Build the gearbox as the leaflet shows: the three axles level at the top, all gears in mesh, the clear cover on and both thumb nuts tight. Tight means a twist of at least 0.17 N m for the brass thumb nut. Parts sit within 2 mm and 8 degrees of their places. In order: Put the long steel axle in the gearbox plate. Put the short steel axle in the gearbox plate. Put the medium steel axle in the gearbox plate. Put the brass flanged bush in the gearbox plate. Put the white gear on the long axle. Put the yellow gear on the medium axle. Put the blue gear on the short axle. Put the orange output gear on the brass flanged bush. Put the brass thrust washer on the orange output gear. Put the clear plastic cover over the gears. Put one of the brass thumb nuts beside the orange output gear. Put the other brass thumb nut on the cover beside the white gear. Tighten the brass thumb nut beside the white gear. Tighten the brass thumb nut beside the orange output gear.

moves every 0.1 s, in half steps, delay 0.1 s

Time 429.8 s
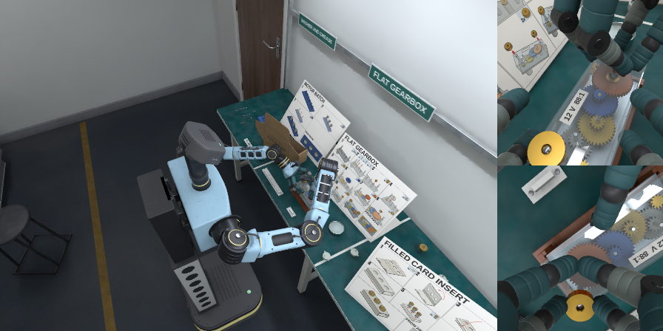C550 R560790447487599504530500595000t519492628i519505627m481517631r481483631e537746375 L552793464566553447438500422075t519545631i519454631m481460632r481539632e441778507

R512498513503648501500t500496501i500506502m500496498r500506498
R514500510503648501500t500495502i500507503m500497499r500505499
R517498507500648500500m500496499
R518500503500642500500t500501500i500499500m500490497r500510497
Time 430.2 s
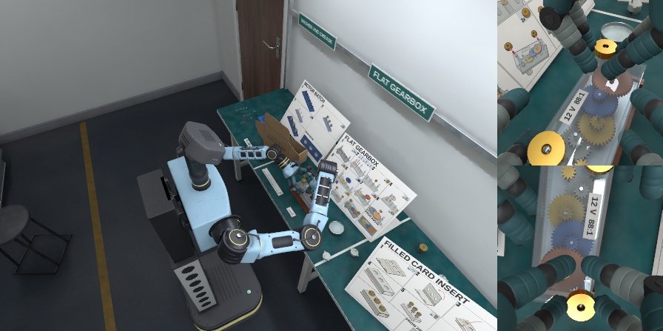C550 R562790449494599512589500546005t519488629i519510629m481518631r481483631e536750373 L552793464566553447438500422075t519545631i519454631m481460632r481539632e441778507

R513498500502606499500t500506497i500491496m500485494r500515494e497508499
Ri500491496
Ri500494497
Rt500501500
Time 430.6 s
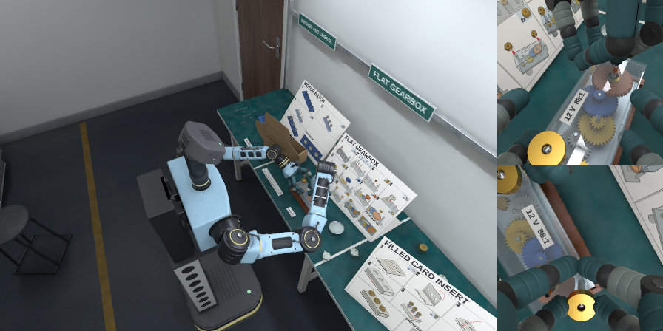C550 R564790450501599514600500493000t519492628i519505627m481518631r481484631e536752372 L552793464566553447438500422075t519545631i519454631m481460632r481539632e441778507

Rt500495502i500506502m500495499r500505498
Ri500507502m500496499r500504498
Rt500496502r500504499
R497498497500494500500t500496501i500506502m500497499r500503499
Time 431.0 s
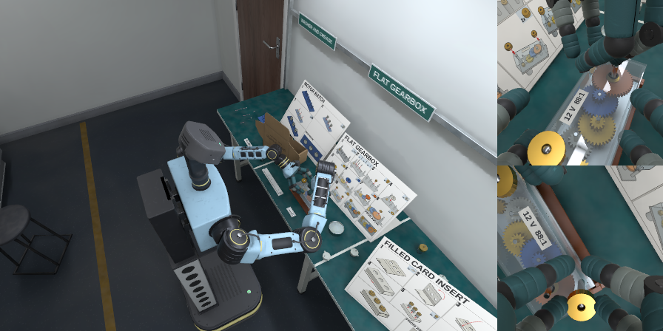C550 R564790450501599514600500491006t519488629i519510628m481518631r481483631e536752372 L552793464566553447438500422075t519545631i519454631m481460632r481539632e441778507

R495498497500482500500t500494501i500508502m500500499r500499500
R491498497500446500500t500492501i500509502m500502500r500497500
R484498495500406500500m500502500r500496500
R481498493500376500500
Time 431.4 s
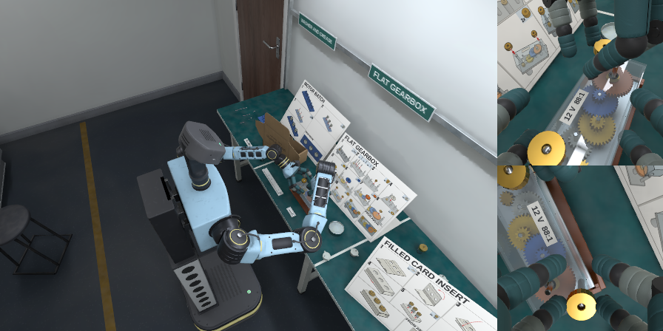C550 R564790450499599514600500506021t519481631i519518630m481520631r481481631e536751372 L552793464566553447438500422075t519545631i519454631m481460632r481539632e441778507

R480500490500360500500
R481500487500354500500
R483498485500352500500
R486498481500352500500
